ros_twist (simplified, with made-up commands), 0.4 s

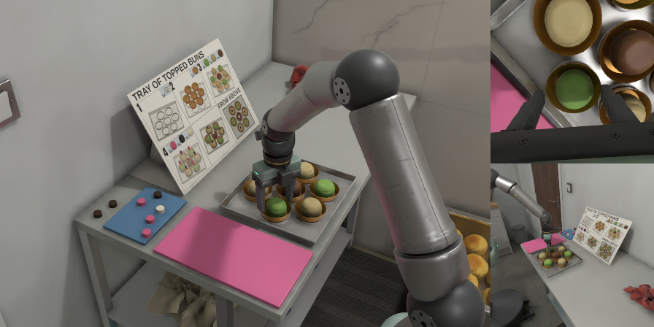R 506 -193 50, 0 0 -100, -36 -93 0, 74. Base. Camera -30 603 863, 50 -63 -59, -78 -62 0

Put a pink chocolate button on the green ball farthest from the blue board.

twist: {linear: {x: 0.096, y: 0.128, z: 0.061}, angular: {x: 0.00, y: 0.00, z: -0.09}}
gripper: {position: 0.067}
cmd_vel: {linear: {x: 0.000, y: 0.000}, angular: {z: 0.000}}
